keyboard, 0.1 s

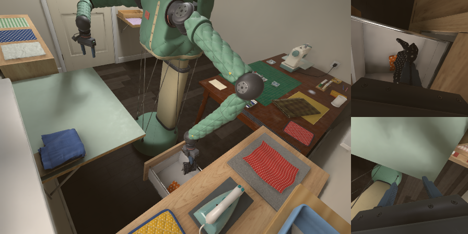R -525 652 1227, 1 100 1, -96 0 28, 66. L 283 1043 663, 22 94 -27, 59 -35 -73, 3. Base. Camera 1663, 11 69 72, 99 -16 0

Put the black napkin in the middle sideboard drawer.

L> d2 f2 s2 x2
